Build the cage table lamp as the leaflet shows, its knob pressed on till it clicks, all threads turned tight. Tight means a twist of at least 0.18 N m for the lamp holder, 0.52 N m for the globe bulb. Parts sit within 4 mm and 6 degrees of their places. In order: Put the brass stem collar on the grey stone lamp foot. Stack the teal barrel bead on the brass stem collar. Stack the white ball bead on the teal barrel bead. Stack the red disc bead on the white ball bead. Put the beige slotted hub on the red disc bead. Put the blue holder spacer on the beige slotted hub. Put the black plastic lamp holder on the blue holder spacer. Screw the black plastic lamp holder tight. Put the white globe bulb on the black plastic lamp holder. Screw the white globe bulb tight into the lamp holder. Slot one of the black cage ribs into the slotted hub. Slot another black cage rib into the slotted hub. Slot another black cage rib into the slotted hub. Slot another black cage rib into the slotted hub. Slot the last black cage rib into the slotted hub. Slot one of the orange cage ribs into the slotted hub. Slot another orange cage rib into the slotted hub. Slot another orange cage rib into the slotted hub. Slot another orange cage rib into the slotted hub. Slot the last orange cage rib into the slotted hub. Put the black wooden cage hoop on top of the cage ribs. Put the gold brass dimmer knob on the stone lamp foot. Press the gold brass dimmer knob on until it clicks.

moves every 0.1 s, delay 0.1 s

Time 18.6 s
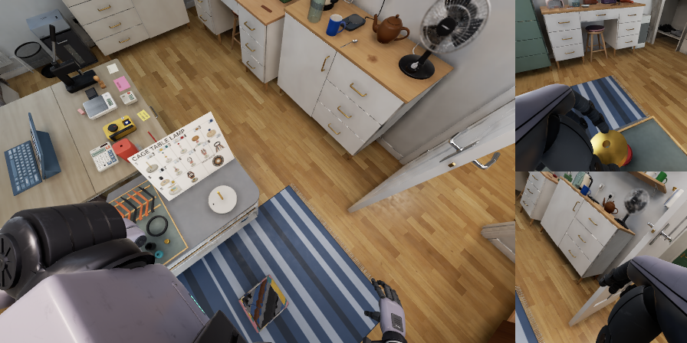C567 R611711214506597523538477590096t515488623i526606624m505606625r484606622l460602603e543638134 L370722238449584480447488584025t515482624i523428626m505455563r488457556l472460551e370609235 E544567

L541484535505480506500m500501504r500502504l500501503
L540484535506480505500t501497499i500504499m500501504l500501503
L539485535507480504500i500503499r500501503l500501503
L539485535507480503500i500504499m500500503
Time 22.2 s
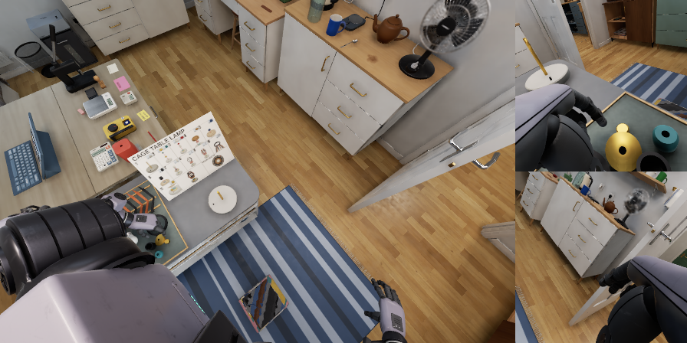C567 R611711214506597523538477590096t515488623i526606624m505606625r484606622l460602603e543638134 L384736270505594466403498478040t515491624i524417626m505456574r489460566l473462559e373616262 E544567

L506497499500524498500
L507498497500529499500
L508500497500531500500
L507502497501528502500
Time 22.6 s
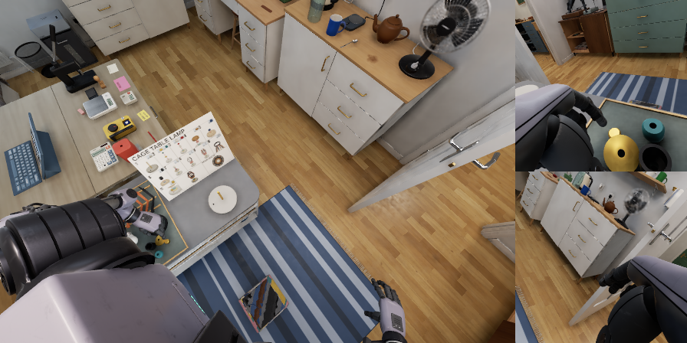C567 R611711214506597523538477590096t515488623i526606624m505606625r484606622l460602603e543638134 L386735269495594466401500516040t515491624i524416626m505456574r489460566l473462559e373616263 E544567

L506503498501522502500
L504503498501516502500
L502502499500508501500
hold
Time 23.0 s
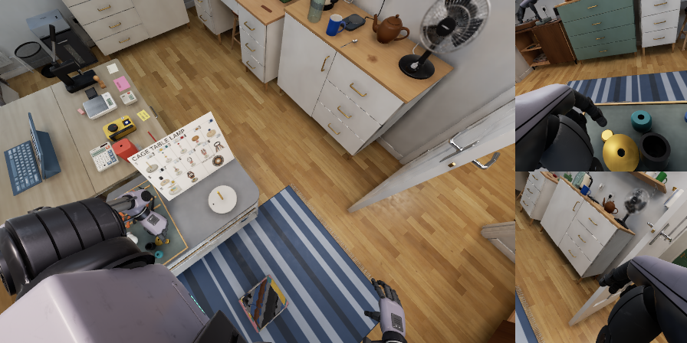C567 R611711214506597523538477590096t515488623i526606624m505606625r484606622l460602603e543638134 L388736269483594471410497544040t515491624i524416626m505456574r489460566l473462559e375619261 E544567

hold
L499500500500503500500
L500500499501507499500
L501500498502510498500
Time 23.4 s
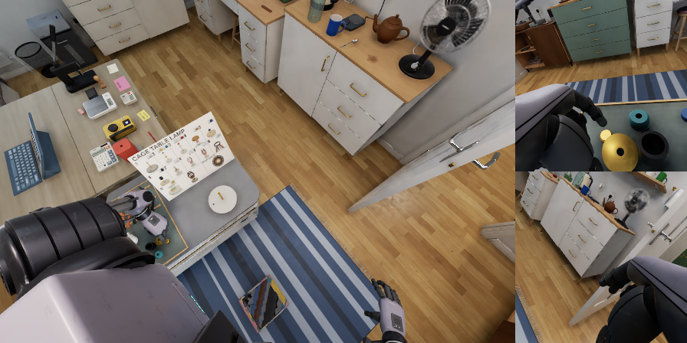C567 R611711214506597523538477590096t515488623i526606624m505606625r484606622l460602603e543638134 L388736269482594471412498548040t515491624i524416626m505456574r489460566l473462559e375619261 E544567

L500499497502513497500
L499499497502516497500
L499500497502518497500
L500500497502518496500
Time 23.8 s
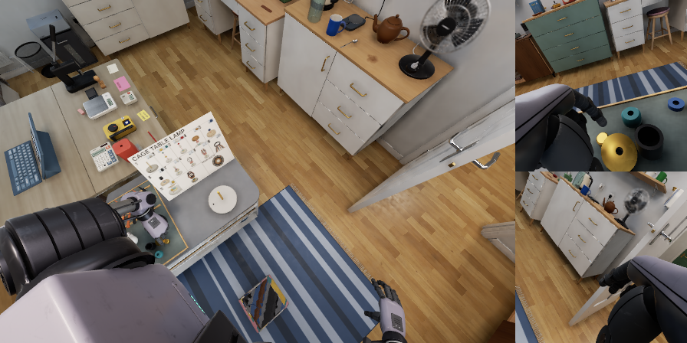C567 R611711214506597523538477590096t515488623i526606624m505606625r484606622l460602603e543638134 L388736268481596478424499565040t515491624i524416626m505456574r489460566l473462559e375620259 E544567

L500499497502518496500
L499499497502519496500
L499499496502519496500
L499500496502518496500
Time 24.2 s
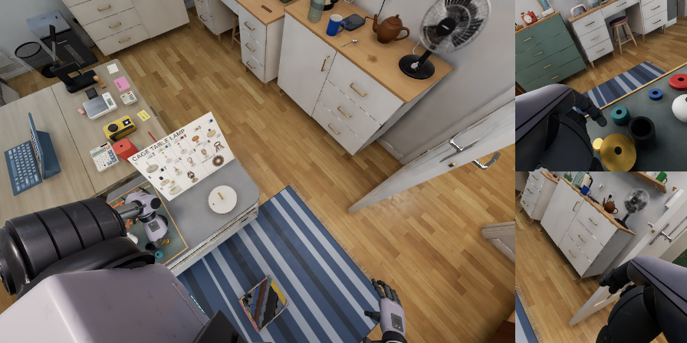C567 R611711214506597523538477590096t515488623i526606624m505606625r484606622l460602603e543638134 L388736267482597487445501583040t515491624i524416626m505456574r489460566l473462559e376621256 E544567

L499500497503519497500
L499500497503518497500
L499499497502518496500
L499499498502519496500
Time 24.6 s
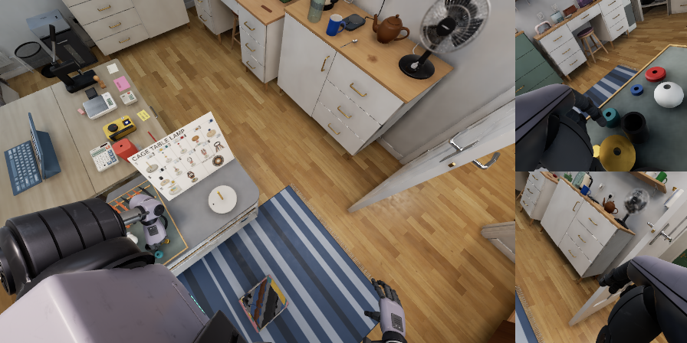C567 R611711214506597523538477590096t515488623i526606624m505606625r484606622l460602603e543638134 L387736266485599495469500595040t515491624i524416626m505456574r489460566l473462559e377621252 E544567

L499500497503519496500
L499500496502517497500
L499499497502516497500
L499499499502513497500
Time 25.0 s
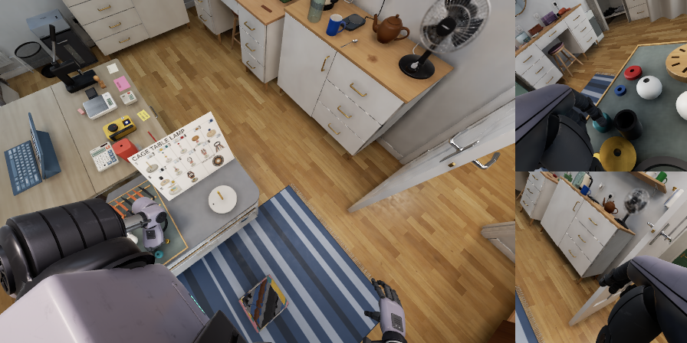C567 R611711214506597523538477590096t515488623i526606624m505606625r484606622l460602603e543638134 L387735265490600501496498600040t515491624i524416626m505456574r489460566l473462559e377622247 E544567

L499500499502509498500
L499500499501506499500
L500500499500504500500
L500500500500502500500
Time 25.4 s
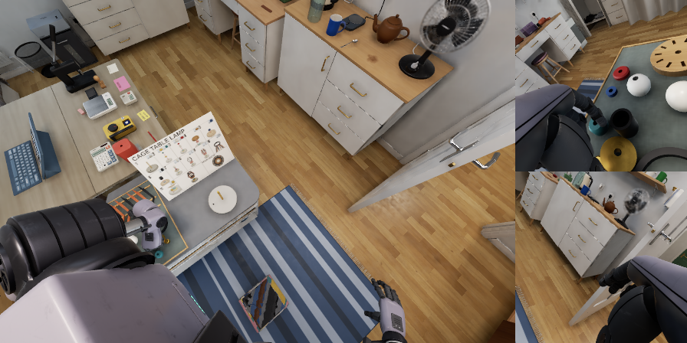C567 R611711214506597523538477590096t515488623i526606624m505606625r484606622l460602603e543638134 L387735264493600504509496600040t515491624i524416626m505456574r489460566l473462559e377621244 E544567

hold
hold
L501507499501501500500
L502515499501502500500
L503517499500502499500
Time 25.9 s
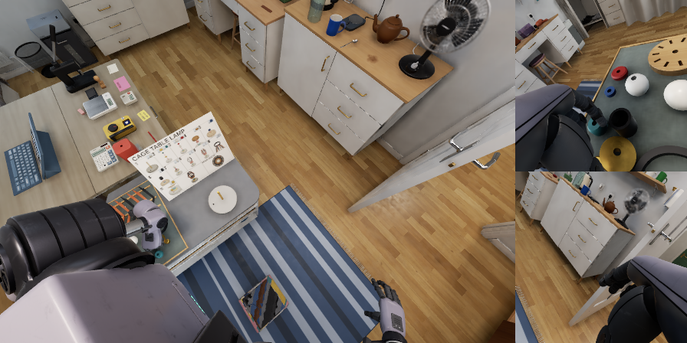C567 R611712214506597523538477590096t515488623i526606624m505606625r484606622l460602603e543638134 L387736265494600505511496599040t515491624i524416626m505456574r489460566l473462559e379623243 E544567

L501514500
L500511500
L500509499t500499500i500501500
L501506500t500495500i499505500
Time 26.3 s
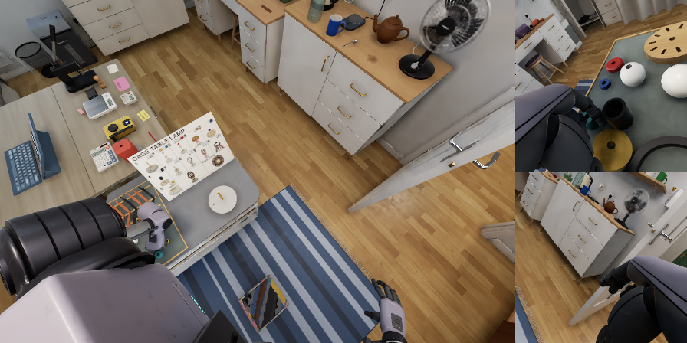C567 R611711214506597523538477590096t515488623i526606624m505606625r484606622l460602603e543638134 L387743264495600505512496599040t515491624i524416626m505456574r489460566l473462559e384628242 E544567

L500503500t500492500i499508500
Lt500494501
Lt501494500
Lt501487499i499509498m500500497r500500497l500500498
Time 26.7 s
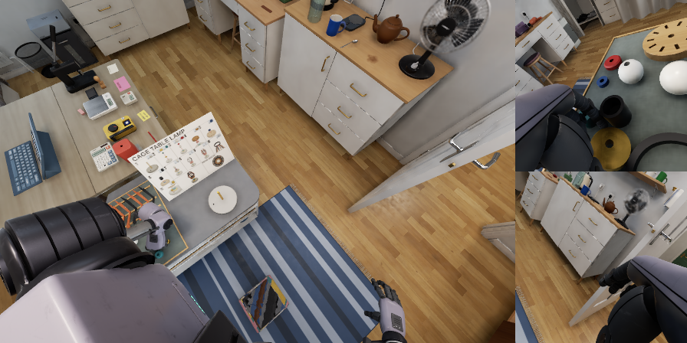C567 R611712214506597523538477590096t515488623i526606624m505606625r484606622l460602603e543638134 L387743265495600507513494599034t514489624i523423626m505456574r489460566l473462559e384628242 E544567

Lt502481498i499515497
Lt502481498m500500497r500500497l500500497
Lt501485497i499512497m500500497r500500497
Lt501487498i499509498m500500497r500500497l500500498
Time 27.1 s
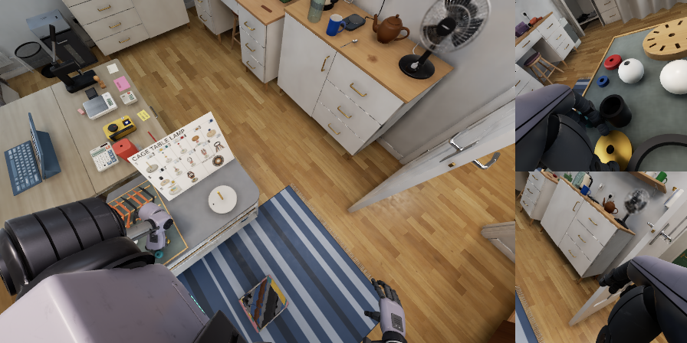C567 R611711214506597523538477590096t515488623i526606624m505606625r484606622l460602603e543638134 L387744264495600506513495599019t515478624i522432624m505456571r489460563l473462557e384629242 E544567

Lt501490498i500508498m500500497r500500497l500500498
Lt501494499i500505499m500500497r500499497l500500498
Lt501498500i500502500m500500497l500500498
Lt501500500i500500501m500500497r500499498l500499498
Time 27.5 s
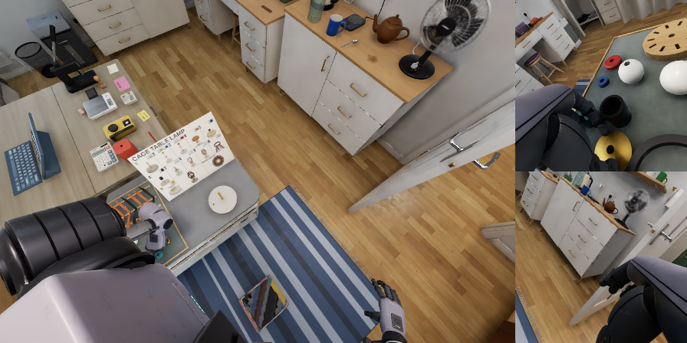C567 R611712214506597523538477590096t515488623i526606624m505606625r484606622l460602603e543638134 L387744264495600506513495599017t515476623i522432624m505456567r489460559l473462555e384628242 E544567

Lt500502500i500498500m500500499r500499499
L500502499500500501500r500499500l500499500
L502501499500501506500t500505501i501495501m500500503r500500503l500500502
L503500500500503511500t500509501i501490501m500500506r500501505l500501504
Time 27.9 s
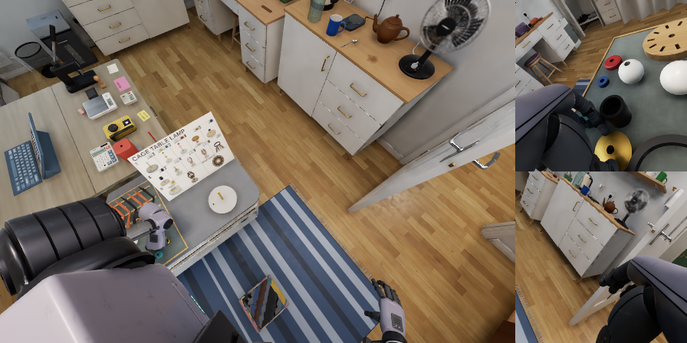C567 R611712214506597523538477590096t515488623i526606624m505606625r484606622l460602603e543638134 L387744264494600506513495599019t515477623i522431625m505456565r488458558l473461553e385629242 E544567

L504500500501504513500t500511501i501488501m500501508r500501506l500501505
L504499501501503513500m500500506r500501505l500501505
L503498500501503513500t500505500r500501504l500500503
L503498501501503511500
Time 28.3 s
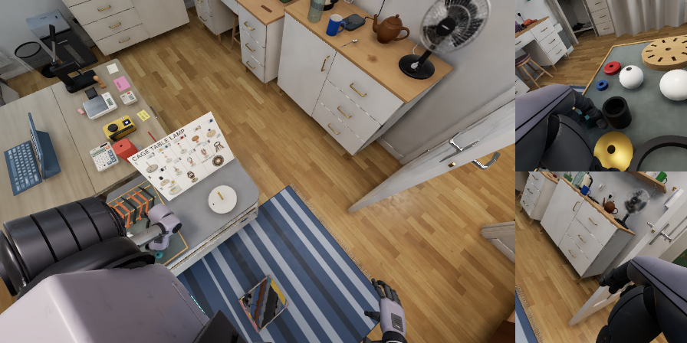C567 R611711214506597523538477590096t515488623i526606624m505606625r484606622l460602603e543638134 L388743264478597507518497598035t515487624i524419626m505457573r489459564l473463558e391634239 E544567

L502499500501502507500m500500501
L501501500501501504500
L499503500
L500504500
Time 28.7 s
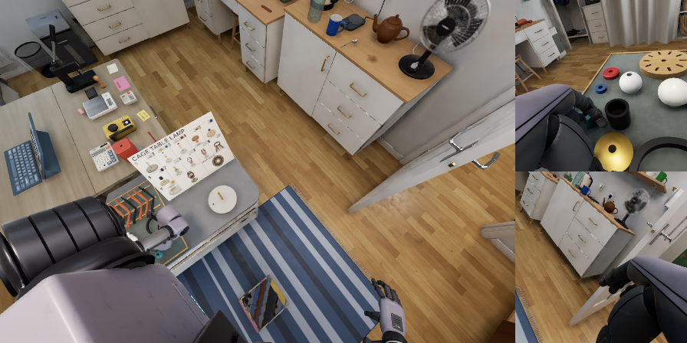C567 R611711214506597523538477590096t515488623i526606624m505606625r484606622l460602603e543638134 L388743265467594509521498598037t515490624i524418626m505456574r489460566l473462560e396637237 E544567

L501506500
L500507500
L500506500
L500504500t500498500i500502500
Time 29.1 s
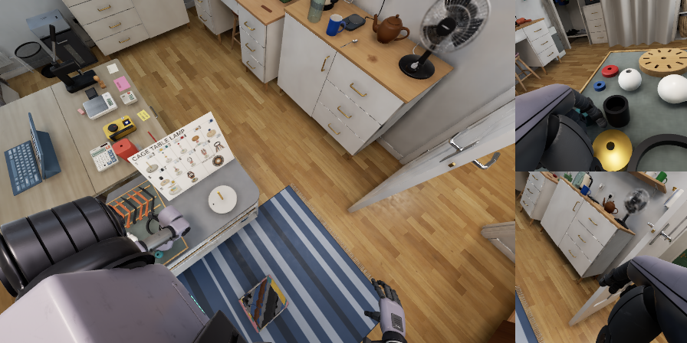C567 R611711214506597523538477590096t515488623i526606624m505606625r484606622l460602603e543638134 L388745265467594509521498598038t515490624i524418626m505457574r489460566l473462560e399638238 E544567

Lt500495500i500505500
hold
Li500505500
Li500505500
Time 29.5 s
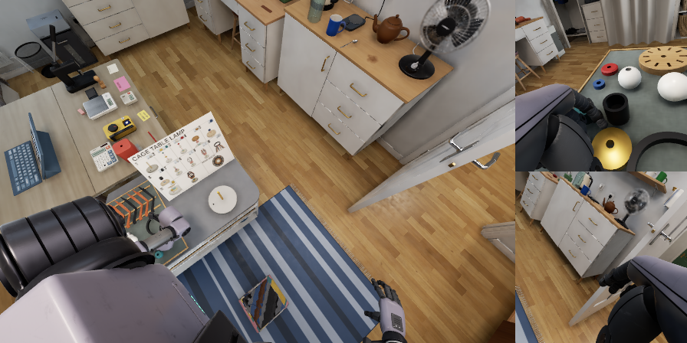C567 R611712214506597523538477590096t515488623i526606624m505606625r484606622l460602603e543638134 L388746265467594510521497598035t515489624i523421626m505457574r489460566l473462560e399638237 E544567

Li500505500
Lt500499500i500502499
Lt500492500i499508499m500500499r500500499l500500499
Lt500486499i499513498m500500497r500500497l500500497
Lt500483498i499515497
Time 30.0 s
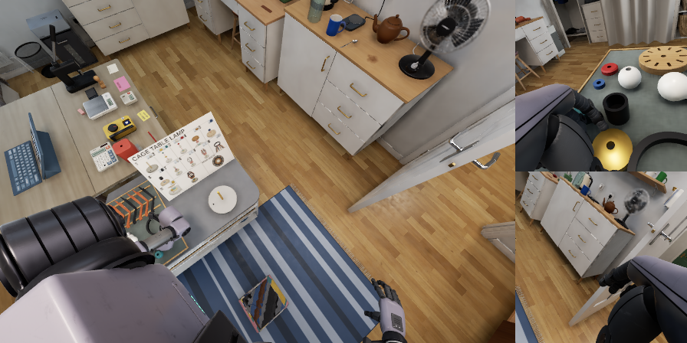C567 R611712214506597523538477590096t515488623i526606624m505606625r484606622l460602603e543638134 L388746265467594510521497598032t516488624i523426625m505456574r489460566l473462559e399638237 E544567

Lm500500497r500500497
Lt501481498i499514497m500500497r500500497l500500498
L499503498m500500497r500500497l500500498
Lm500500497r500500497l500500498
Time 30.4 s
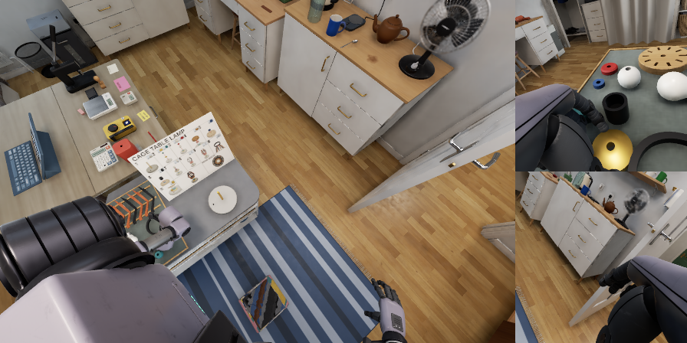C567 R611712214506597523538477590096t515488623i526606624m505606625r484606622l460602603e543638134 L388746265467594511521497598031t515488624i523428625m505456570r489460562l473462556e399638237 E544567

Lm500500497r500499497l500500498
hold
Lm500500497r500499498l500499498
L499501498
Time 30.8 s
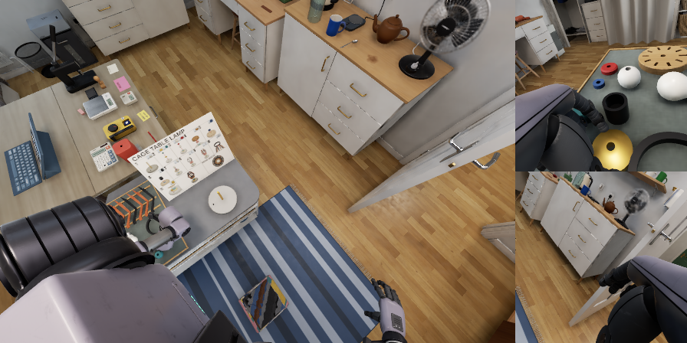C567 R611712214506597523538477590096t515488623i526606624m505606625r484606622l460602603e543638134 L388746265467594511521496598031t515488624i523428625m505456566r488459558l473462554e399638237 E544567

L500494498m500500497r500499498l500499498
L501484500499498500500
L505473505500493499500
L511467511501487498500i499516496m500499499r500499499l500499499
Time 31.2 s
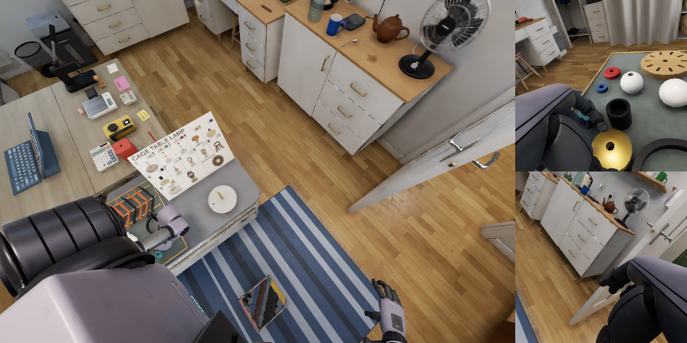C567 R611711214506597523538477590096t515488623i526606624m505606625r484606622l460602603e543638134 L389741265467594509519497598030t514486624i523427626m505456563r488458556l473461552e396637237 E544567

L520465518501480497500
L528466522501475497500
L534468526501473497500
L536472527501474498500t504483497l500499500
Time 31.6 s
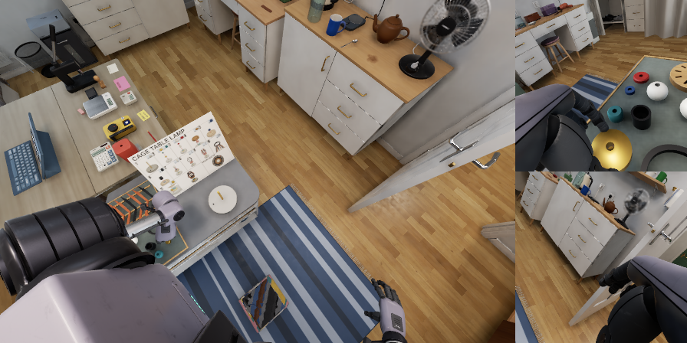C567 R611711214506597523538477590096t515488623i526606624m505606625r484606622l460602603e543638134 L398727272468595502489494599030t514486624i523427626m505455563r488457556l472460551e384628244 E544567

L538474528501474498500
L538476528501474498500
L538477529501475498500
L539477530500475499500
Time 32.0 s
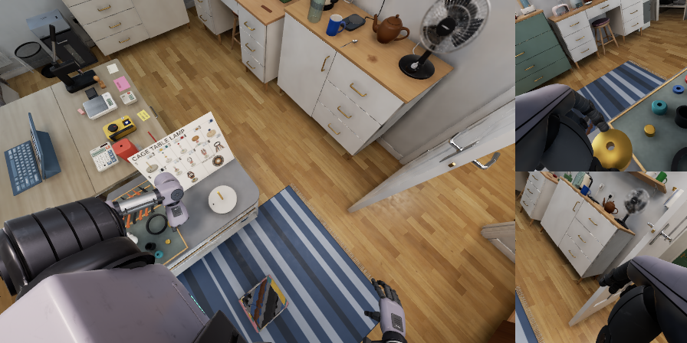C567 R611711214506597523538477590096t515488623i526606624m505606625r484606622l460602603e543638134 L414716284471596493453492588030t514486624i523427626m505455563r488457555l472459551e377622261 E544567

L539479530500475499500
L540480531500474499500
L539481530500474499500
L540482530499473499500
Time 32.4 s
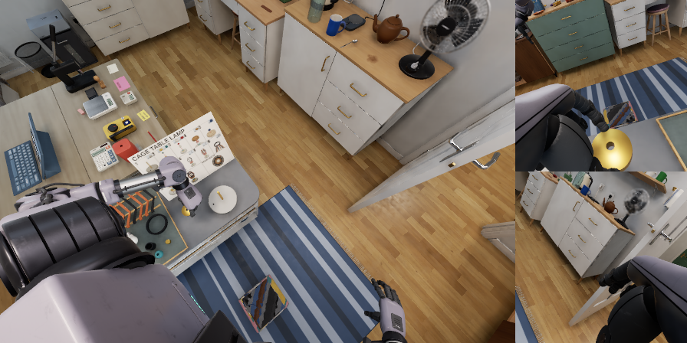C567 R611711214506597523538477590096t515488623i526606624m505606625r484606622l460602603e543638134 L431707296476596483424492565030t515486624i523427626m505455563r488457555l472459551e376617275 E544567

L540484531499471499500
L539487531498470499500
L537492530497469499500
L535498528497469498500t504483498
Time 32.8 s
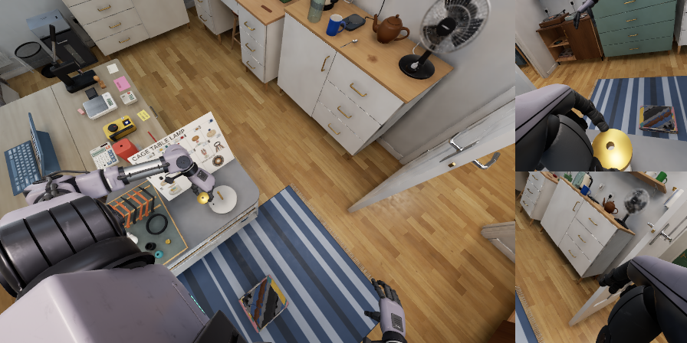C567 R611711214506597523538477590096t515488623i526606624m505606625r484606622l460602603e543638134 L448701309486595473404494528030t515486624i523427626m505455563r488457555l472459551e379616283 E544567

L528506522497473498500
L519513516497478499500
L510516509498486500500
L504515503
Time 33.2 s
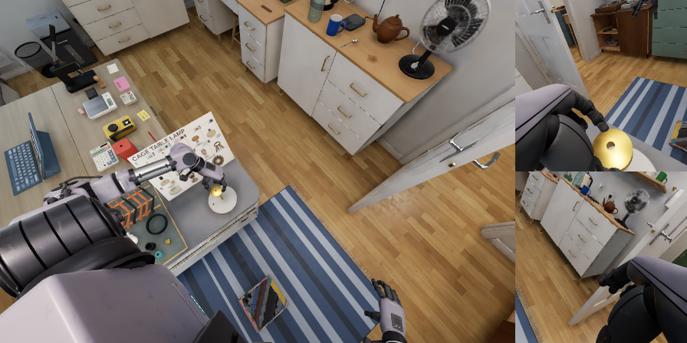C567 R611711214506597523538477590096t515488623i526606624m505606625r484606622l460602603e543638134 L458704317499594465400496493030t516486624i523427626m505455563r488457555l472459551e384623281 E544567

L501508501
L500503500
hold
hold
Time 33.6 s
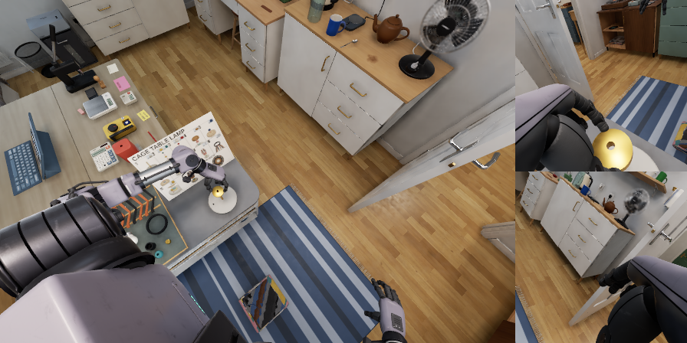C567 R611711214506597523538477590096t515488623i526606624m505606625r484606622l460602603e543638134 L459707317499594465401495490030t516486624i523427626m505455563r488457555l472459551e387627279 E544567

hold
L499500501
L497500502499500500500
L498502502
L499504501
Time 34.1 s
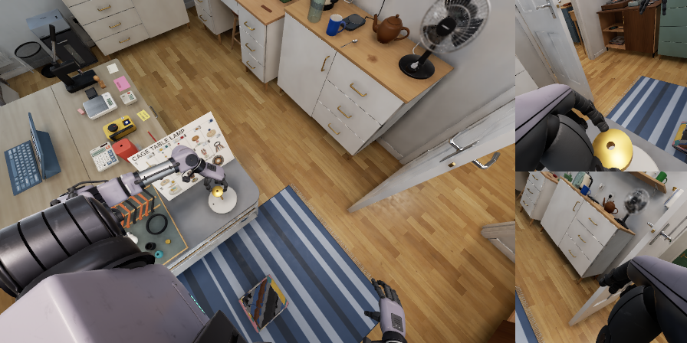C567 R611711214506597523538477590096t515488623i526606624m505606625r484606622l460602603e543638134 L458707318499593464401495491030t516486624i523427626m505455563r488457555l472459551e387627279 E544567

L500505500
L500504500
L500504501
L500505500
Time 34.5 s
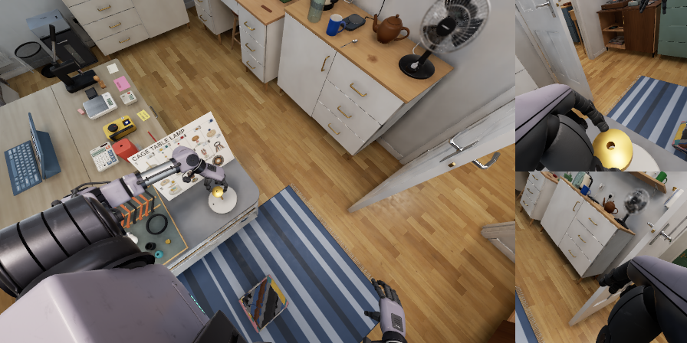C567 R611711214506597523538477590096t515488623i526606624m505606625r484606622l460602603e543638134 L458709318499593464401496491030t516486624i523427626m505455563r488457555l472459551e389628279 E544567

L500503500
hold
hold
L500509500
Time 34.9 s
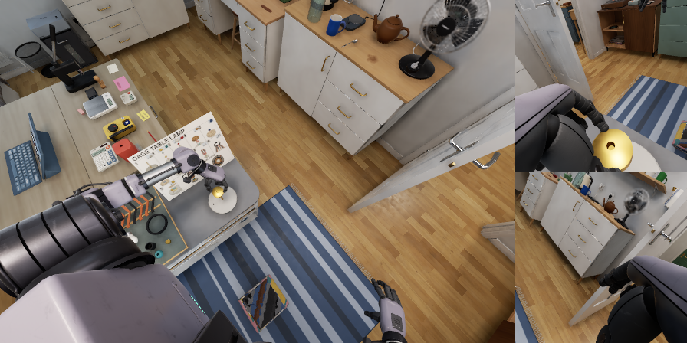C567 R611711214506597523538477590096t515488623i526606624m505606625r484606622l460602603e543638134 L458711318499593464401496491030t516486624i523427626m505455563r488457555l472459551e390629278 E544567

L500520500
L501530500
L500535500
L500537500500500500500
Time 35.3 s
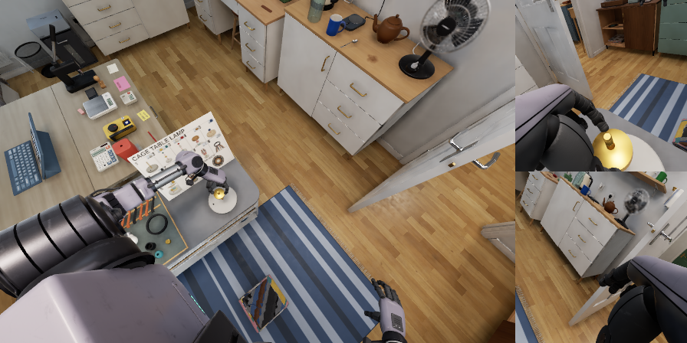C567 R611711214506597523538477590096t515488623i526606624m505606625r484606622l460602603e543638134 L458720318499593464401496490030t516486624i523427626m505455563r488457555l472459551e395634276 E544567

L500537500
L501533500
L501529499
L500521499
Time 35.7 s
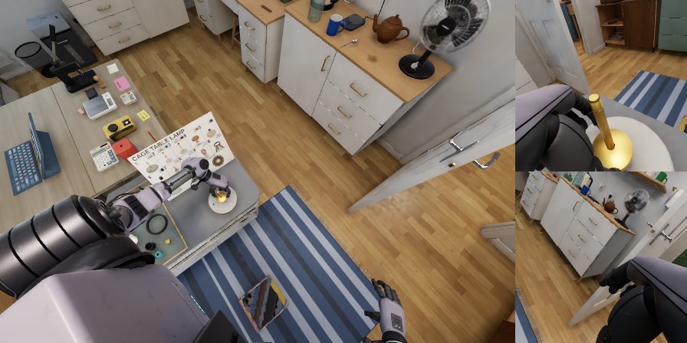C567 R611711214506597523538477590096t515488623i526606624m505606625r484606622l460602603e543638134 L458735318500593463401496491031t516487624i523427626m505455563r488457555l472459551e408641277 E544567

L500513500
hold
hold
L500500499
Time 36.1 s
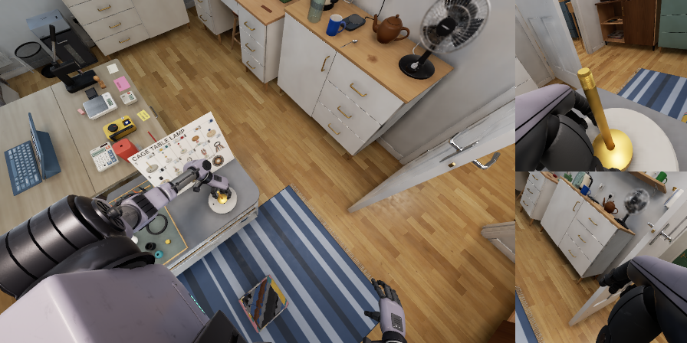C567 R611711214506597523538477590096t515488623i526606624m505606625r484606622l460602603e543638134 L458740318499593464401496491031t515487624i523427626m505455563r488457555l472459551e413643278 E544567

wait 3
Lt501491499i499508498
L500500500t501500500i500501500
Lt500501500i500499500
hold
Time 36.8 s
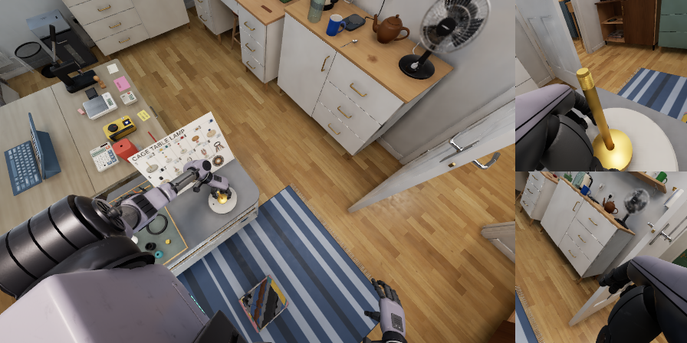C567 R611711214506597523538477590096t515488623i526606624m505606625r484606622l460602603e543638134 L458740318499593464401496491032t515487624i523427625m505455563r488457555l472459551e413643278 E544567

Lt500501500i500499500
Li500499500
Lt500505500i500495500m500500501r500500501
Li501492500m500501505r500502505l500502504
Lt500503500m500501506r500503506l500501504
Lt500499500m500500506r500502507l500501504
